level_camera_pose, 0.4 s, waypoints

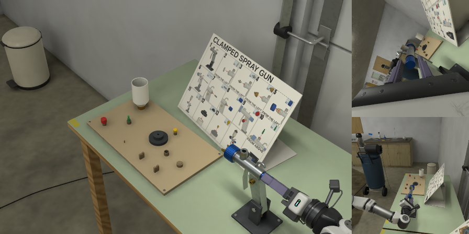R 236 862 754, -65 0 76, 50 75 43, 39. Base. Camera 1030, 0 65 76, 100 1 0
R559715438435500576550575543039 B500500500

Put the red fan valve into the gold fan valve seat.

R563716433435506576554574540039
